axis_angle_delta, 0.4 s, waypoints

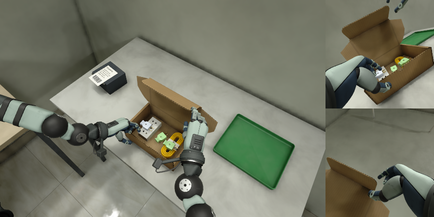R 623 -94 253, 69 58 -43, 54 -1 84, 25, tips 12 13 104, 13 66 105, 5 36 63, -8 34 55. L 523 66 95, 27 -42 -86, -95 0 -30, 26, tips 13 -13 104, 13 -66 105, 5 -37 63, -8 -34 55. Base. Camera 312 -243 769, 45 37 -81, 62 -78 -1

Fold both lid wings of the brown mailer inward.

right position: 0.5 -7.8 -1.1; rotation: 0.40 0.89 0.21 27.4; gripper: 2.5; thumb: 0.0 0.1 0.0; index: 0.0 -0.1 0.0; middle: 0.0 0.0 -0.1; ring: 0.0 0.0 0.0
left position: 3.7 9.6 5.5; rotation: -0.89 0.45 -0.12 16.2; gripper: 2.5; thumb: 0.0 0.0 0.0; index: 0.0 0.0 0.0; middle: -0.1 0.0 0.0; ring: 0.0 0.0 0.0
base: 0.0 0.0 0.0
